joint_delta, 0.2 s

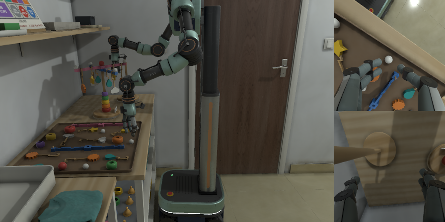R joints 25 -3 84 -3 -108 -90, 542 -217 1038, 0 0 -100, 0 100 0, 126, tips 0 -75 146, 12 74 147, -12 74 147. L joints -21 46 89 46 -68 -56, 304 495 890, 0 0 -100, -57 82 0, 33, tips 0 26 146, 12 -25 147, -12 -24 147. Torso joints 932. Base. Camera 39 1633 1390, 7 -94 -33, -100 -7 -2

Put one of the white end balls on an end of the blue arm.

L511484482489502487501t500500500i500500500m500500500
